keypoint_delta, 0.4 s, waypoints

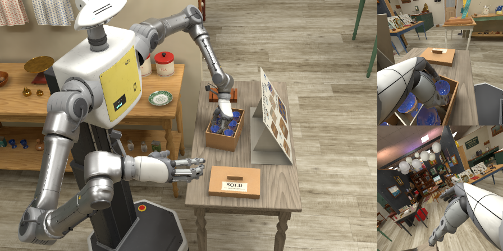R -64 828 800, 59 43 69, 79 -14 -59, 104, tips 9 -10 133, 25 112 135, 7 113 135, -11 113 131. L 54 1340 1478, -43 89 -18, -44 -3 90, 24, tips 14 -21 134, 16 -74 135, 7 -48 67, -11 -46 60. Base. Camera 2238, -4 66 75, 100 6 0

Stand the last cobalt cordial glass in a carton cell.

R500500500 L499509500503501496499501504t500501500i500500500m500500500r500501500 B500500500
